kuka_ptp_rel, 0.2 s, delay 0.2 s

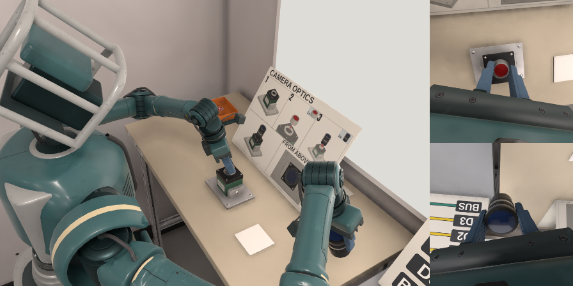R joints 96 64 -84 107 -100 88 -154, 499 -325 179, 33 -6 -94, -26 95 -15, 49. L joints 67 31 -65 113 -120 97 52, 465 76 101, 32 -11 -94, -33 -94 0, 27. Torso joints 382. Base. Camera 17 -680 854, 37 70 -60, 88 -48 -2

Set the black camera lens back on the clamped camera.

R: PTP_REL {A1 0.03, A2 0.06, A3 0.02, A4 0.11, A5 0.01, A6 0.03, A7 0.05}
R: GRIP(38.2)
L: PTP_REL {A1 -0.04, A2 0.07, A3 -0.01, A4 0.11, A5 -0.04, A6 -0.02, A7 0.03}
L: GRIP(20.9)
